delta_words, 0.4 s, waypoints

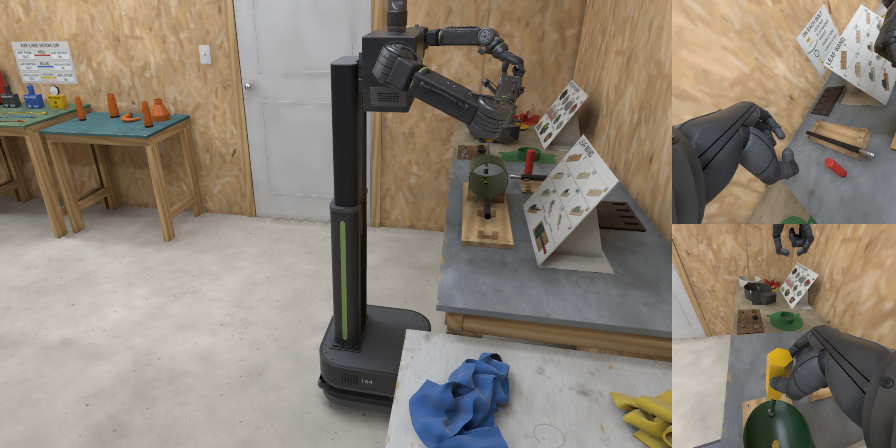R 537 439 1721, -36 85 40, 75 0 67, 12, tips 12 24 104, 12 59 105, 5 38 53, -9 36 47, -18 35 43. L 670 344 1930, 15 98 -15, -71 21 67, 8, tips 15 -25 90, 15 -54 92, 5 -36 62, -8 -34 55, -18 -33 50. Base. Camera 1595, -1 43 90, 100 3 0

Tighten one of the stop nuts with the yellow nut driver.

R left 2 down 6 away 1 close 12t506537480i510456473m500500500r500499500l501499501 L right 0 tipaway 0 close 1t500500500i500500500m500500500r500500500l500500499 B500500500
